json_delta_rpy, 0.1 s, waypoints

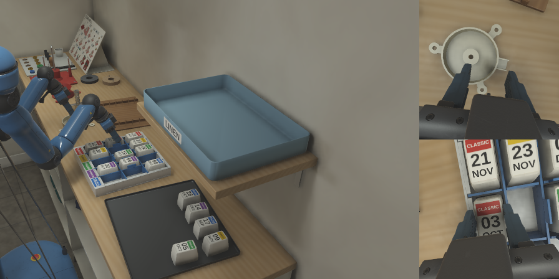R 530 69 78, 43 0 -90, 0 -100 0, 45. L 398 350 111, 39 0 -92, 0 -100 0, 55. Base. Camera 21 -1544 1141, 45 71 -54, 86 -51 6

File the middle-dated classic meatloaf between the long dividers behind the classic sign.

{"right": {"position": {"x": 0.2, "y": -0.1, "z": 0.9}, "rotation": {"roll": 0.1, "pitch": -0.1, "yaw": -0.5}, "grip": 0.54}, "left": {"position": {"x": 0.7, "y": -1.0, "z": 0.1}, "rotation": {"roll": -0.1, "pitch": 0.1, "yaw": -0.2}}, "base": {"forward": -0.5, "left": 0.1, "turn_left": 0.0}}
